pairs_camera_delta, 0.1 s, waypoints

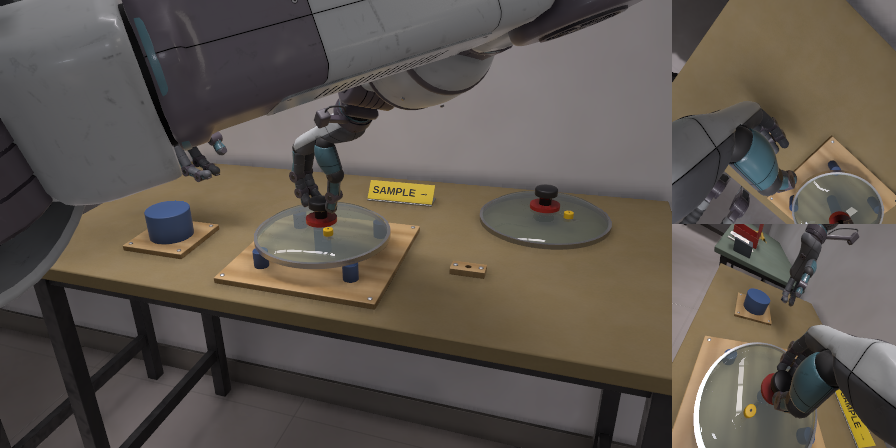R -27 -46 1066, 5 91 42, -65 -29 70, 34, tips 21 31 153, 34 86 155, 9 86 154. L -248 -133 1195, 70 68 -20, 42 -63 -65, 43, tips 21 -27 153, 30 -89 155, 6 -90 154. Camera 525, -5 -90 -42

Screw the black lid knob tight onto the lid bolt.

R: position x=+0 y=-1 z=+1 rotation rx=+0.6 ry=+4.6 rz=+1.7 grip=-14 thumb thumb_x=+2 thumb_y=+15 thumb_z=-3 index index_x=-1 index_y=-8 index_z=-2 middle middle_x=+0 middle_y=-8 middle_z=-2 | L: position x=+0 y=+0 z=+1 rotation rx=+0.0 ry=-0.3 rz=+0.3 grip=-1 thumb thumb_x=+0 thumb_y=-1 thumb_z=+0 middle middle_x=+0 middle_y=-1 middle_z=+0
